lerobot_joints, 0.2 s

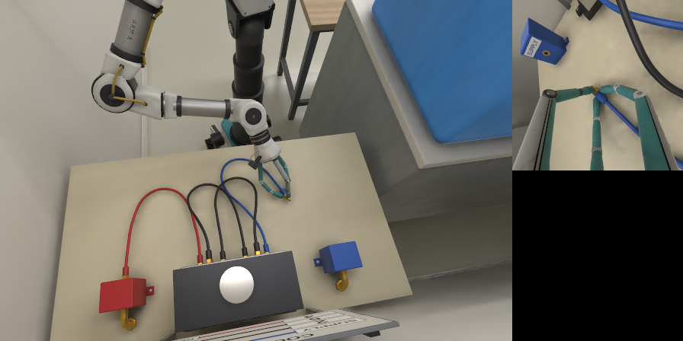R joints 25 46 -78 116 -11 -60 -103, 525 -109 874, 70 14 -71, -69 -13 -71, 17, tips 0 -16 199, 14 5 199, -13 5 200. Torso joints 507. Base. Camera 731 -354 1716, -35 21 -91, 42 90 5
{"j1.pos": 25.0, "j2.pos": 46.0, "j3.pos": -77.7, "j4.pos": 115.9, "j5.pos": -10.8, "j6.pos": -60.4, "j7.pos": -102.5, "grip.pos": 10, "thumb_x.pos": 0.0, "thumb_y.pos": -16.5, "thumb_z.pos": 199.5, "index_x.pos": 13.6, "index_y.pos": 4.8, "index_z.pos": 199.3, "middle_x.pos": -12.6, "middle_y.pos": 4.6, "middle_z.pos": 199.5, "t1.pos": 507.0, "forward.pos": 0.0, "left.pos": 0.0, "turn_left.pos": 0.0}

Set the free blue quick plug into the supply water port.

{"j1.pos": 25.0, "j2.pos": 46.0, "j3.pos": -77.7, "j4.pos": 115.7, "j5.pos": -10.7, "j6.pos": -60.3, "j7.pos": -102.5, "grip.pos": 0, "thumb_x.pos": 0.0, "thumb_y.pos": -12.2, "thumb_z.pos": 198.0, "index_x.pos": 8.7, "index_y.pos": 5.0, "index_z.pos": 197.3, "middle_x.pos": -8.7, "middle_y.pos": 4.9, "middle_z.pos": 197.5, "t1.pos": 506.9, "forward.pos": 0.1, "left.pos": -0.1, "turn_left.pos": 0.0}
